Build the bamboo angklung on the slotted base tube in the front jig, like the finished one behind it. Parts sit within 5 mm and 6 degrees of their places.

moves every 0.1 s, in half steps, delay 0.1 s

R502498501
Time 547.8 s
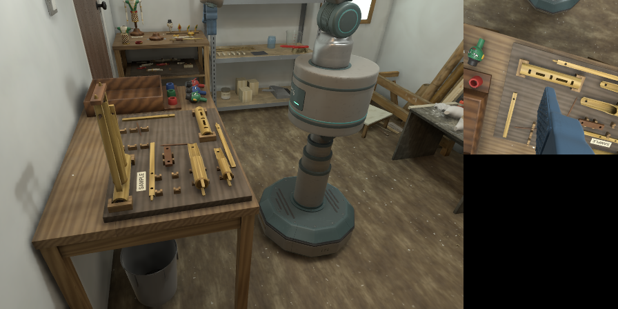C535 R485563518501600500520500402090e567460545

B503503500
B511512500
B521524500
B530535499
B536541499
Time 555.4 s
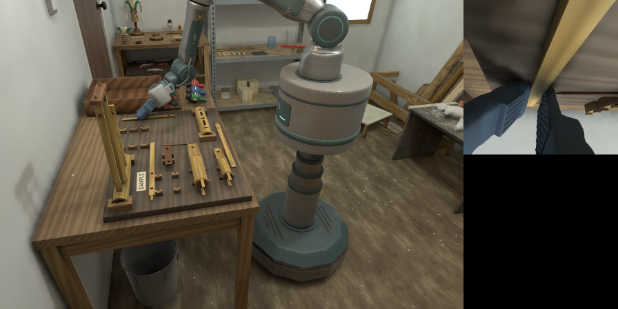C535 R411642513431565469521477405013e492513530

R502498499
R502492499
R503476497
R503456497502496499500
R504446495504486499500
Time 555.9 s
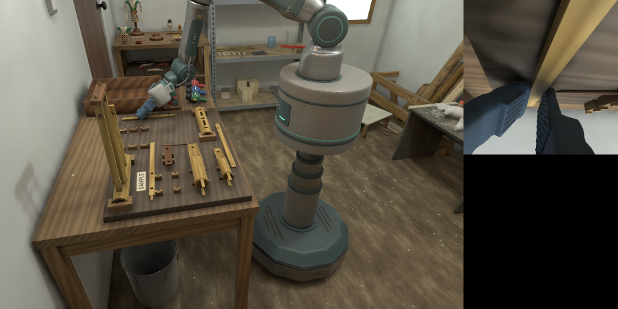C535 R411640513431565469521477405013e494509530

R505450491509474498500
R508462488513464498500
R509472484518454497500
R512480481520450495500
R513482477522448496500
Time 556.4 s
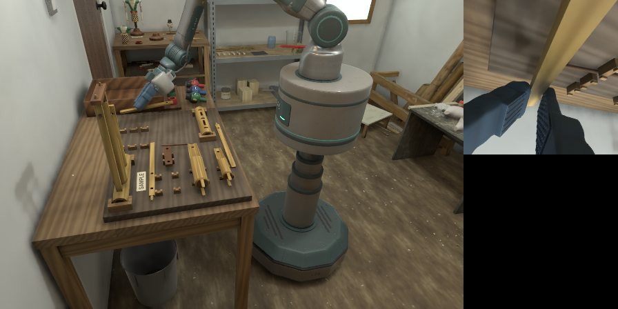C535 R412631510441569459544485412013e497503532

R515482475526450495500
R517484476531450494500
R517484476535450494500
R517484476537450494500
R516482473541452495500
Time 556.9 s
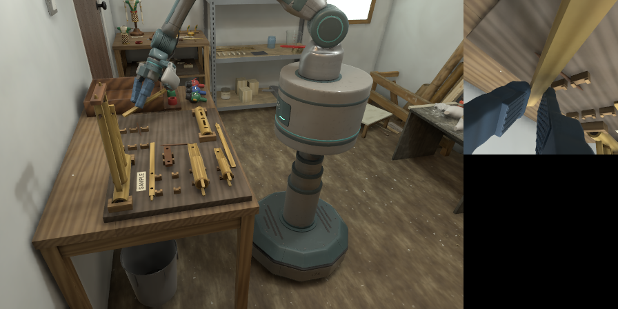C535 R415627505465582455579501439013e499500529

R516484473544454498500
R516484473546454499500
R515486475548456499500
R512484479551456502500
R512488479552456507500
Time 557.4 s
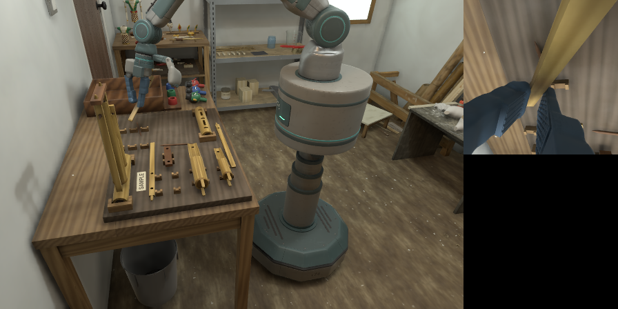C535 R418623498481596479597515480013e501497516

R512488479552458509500
R512490479549458510500
R512490481549458512500
R509492482548458514500
R507494481546456515500
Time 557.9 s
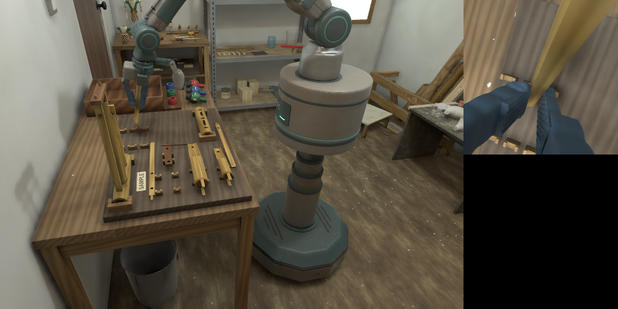C535 R421620493474596514594521526013e505494501

R507496481543454517500
R507498481539454517500
R507498481535452516500
R505500483529450515500
R503500482526448512500
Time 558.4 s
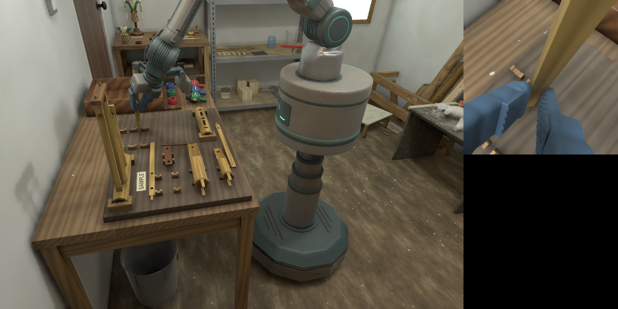C535 R422620487452582531571516568013e510493490

R503502482522446509500
R506504481519444507500
R505508483515444504500
R504510485513444499500
R504508487510452495500
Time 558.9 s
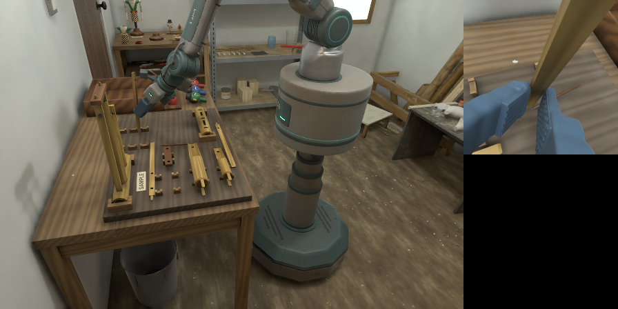C535 R423622482433573517529505596013e510493490

R505506491507466496500
R503502497505480497500
R502500501
hold
hold
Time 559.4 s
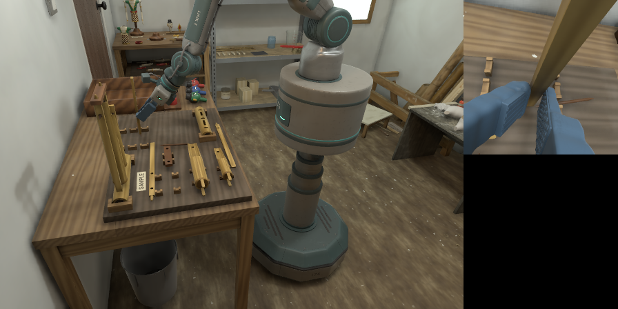C535 R424624480433574503502498600013e509492494

hold
hold
R501496502
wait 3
R502500501
R501502502
R501504502498498499500
R501506502
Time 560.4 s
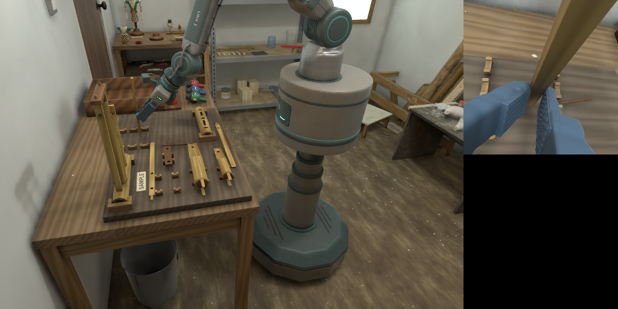C535 R424624480433574503503498600013e509492494

R501508502
R502508501
R502508501
R502508501
R501508502
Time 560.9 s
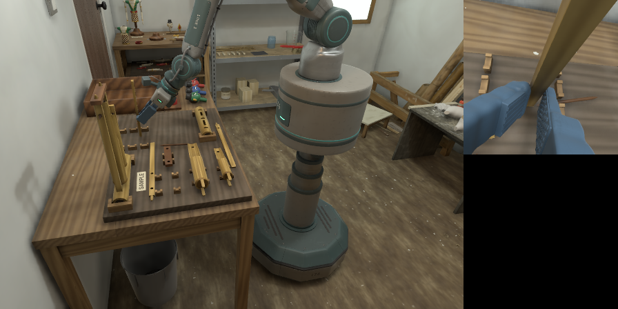C535 R424627480433575502502499600013e508494494

R501508502
R502508501
R502508501
R502508501
R501508502
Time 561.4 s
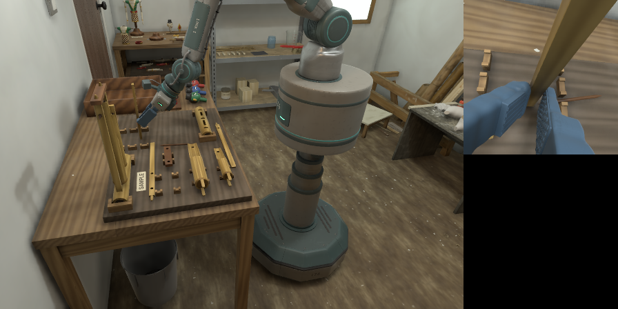C535 R424630480433574502502499600013e506496493

R504498501
hold
R502496501
hold
hold
hold
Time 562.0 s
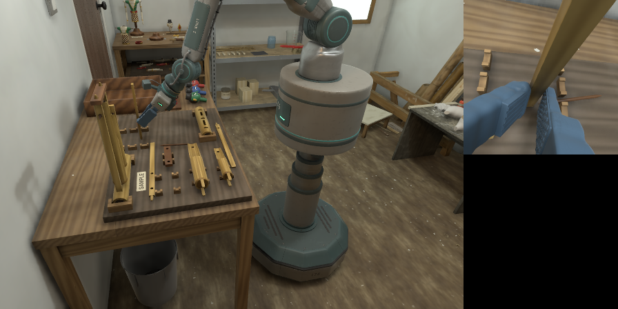C535 R424630480433575502502499600013e506496493

R501498504500502500500
R501498504500504500500
R500498506500506500500
R503496505502506501500
hold
hold
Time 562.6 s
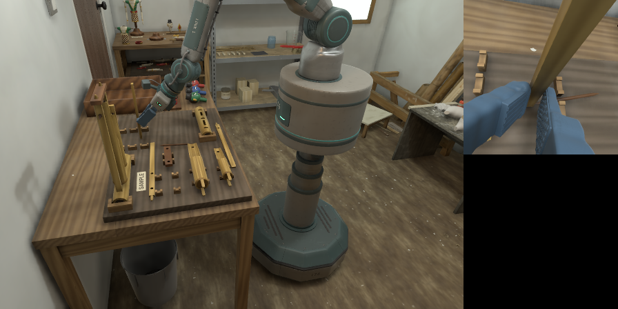C535 R424630481434575505506498600013e506496493

R501498502
hold
hold
R499498502
R498498506499500502500
R497498510
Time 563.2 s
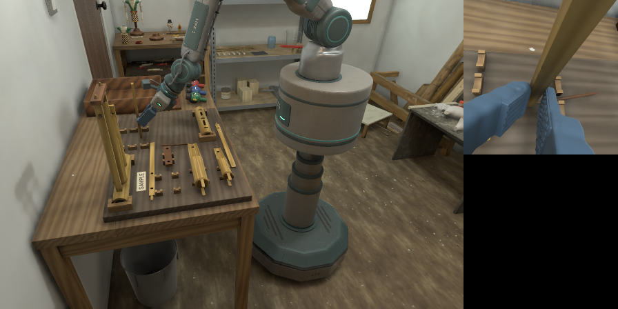C535 R423630481433574505506498600013e506496493

R496496513
R496496515
R495496517
R495498517
R495498517
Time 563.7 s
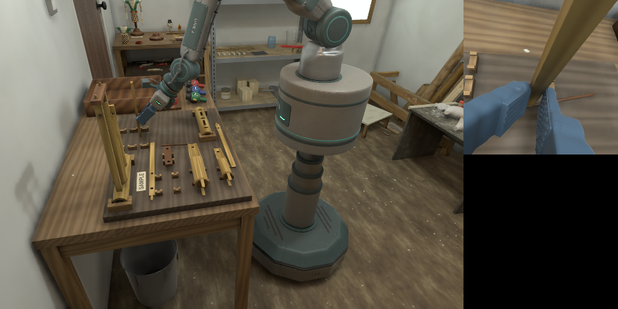C535 R422630485433574505506498600013e505496495

R495498517
R495496517
R496498513500500500510
R497498510
hold
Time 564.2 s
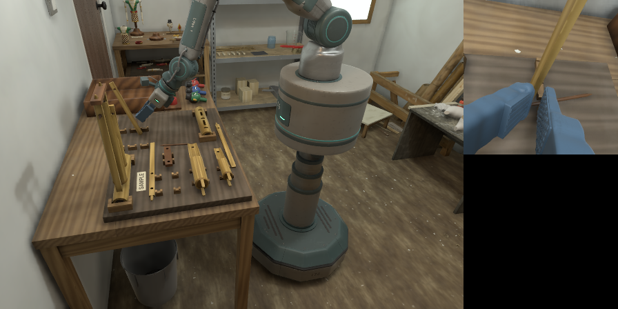C535 R420630488433574505506498600012e505497497

R501496502500500500490
hold
R502498501
hold
hold
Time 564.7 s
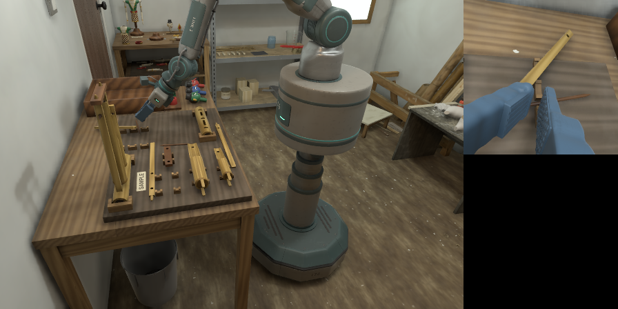C535 R420630489433574505506498600010e504497498

hold
hold
hold
R502492501498502501500
R499488502495506503500
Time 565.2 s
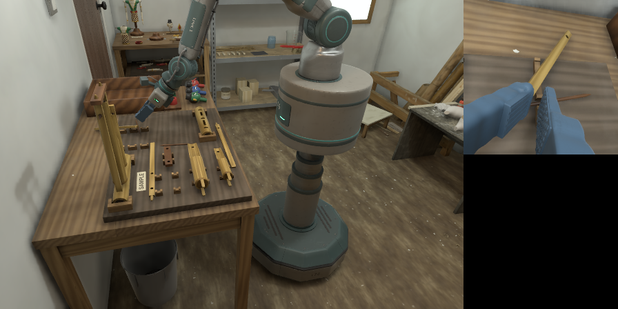C535 R420630489433574505506498600010e504497498

R497482503488518505500
R493482504481530509500
R486484504473542513500
R481490507469548514500
R476494510466552515500
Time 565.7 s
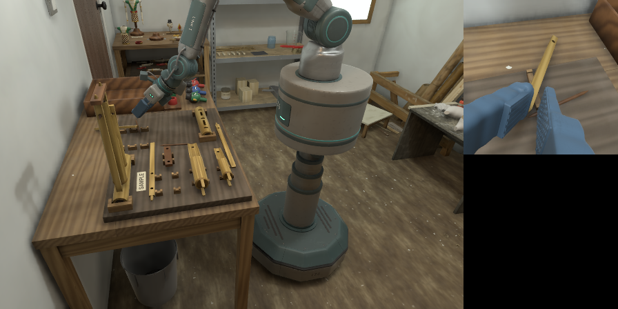C535 R417626490430570511530516594010e505496496

R476496512466552515500
R474496509465552515500
R472498509465552515513
R472500511465550515500
R471500513465550515500
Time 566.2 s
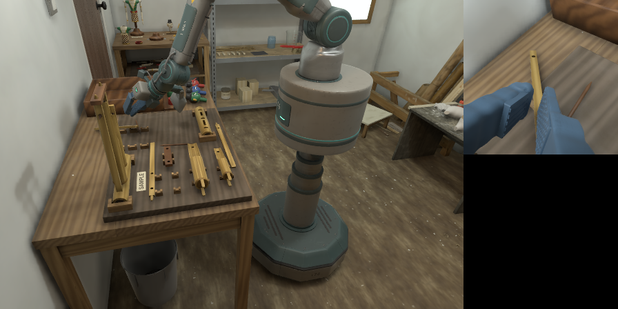C535 R410626492429566523564547561016e503501493

R471500513465550515500
R470500510463550514500
R472504509463550512500
R472502511463548514500
R472504511461548514500
